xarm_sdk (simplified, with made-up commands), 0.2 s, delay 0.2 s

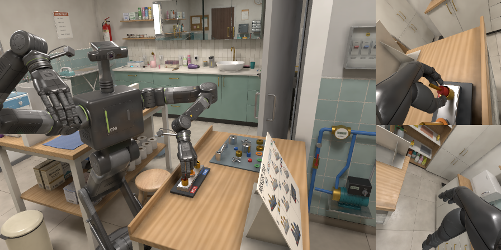R 368 -342 464, 0 0 -100, 100 0 0, 96, tips 15 -12 123, 21 106 124, 4 106 125, -13 107 122, -28 104 102. L 422 74 87, 4 -5 -100, -84 55 -6, 24, tips 14 -28 124, 23 -67 125, 6 -67 125, -10 -42 58, -21 -41 52. Base. Camera 1116 -592 703, -65 66 -37, 72 69 -4
right.set_servo_cartesian([368.4, -342.5, 464.4, -179.9, -0.1, 90.0])
right.set_gripper_position(850)
right.move_thumb(15.0, -12.0, 123.1)
right.move_index(21.1, 105.6, 124.2)
right.move_middle(4.0, 106.3, 125.3)
right.move_ring(-12.5, 106.7, 121.6)
right.move_little(-28.1, 104.4, 102.2)
left.set_servo_cartesian([422.1, 74.3, 86.8, -176.4, -1.3, -123.2])
left.set_gripper_position(214)
left.move_thumb(14.5, -28.1, 124.0)
left.move_index(23.4, -67.4, 124.9)
left.move_middle(6.2, -67.1, 125.2)
left.move_ring(-10.2, -42.2, 57.9)
left.move_little(-21.5, -40.7, 52.4)
base.move(0.0, 0.0, 0.0)

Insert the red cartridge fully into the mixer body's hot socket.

right.set_servo_cartesian([368.5, -342.8, 464.3, -179.9, -0.1, 90.0])
left.set_servo_cartesian([423.0, 73.4, 95.9, -176.8, 0.1, -123.3])
left.set_gripper_position(238)
left.move_thumb(15.4, -25.5, 124.0)
left.move_index(23.4, -67.1, 124.9)
left.move_middle(6.2, -68.2, 125.2)
left.move_ring(-10.1, -41.1, 64.4)
left.move_little(-21.3, -39.4, 58.7)
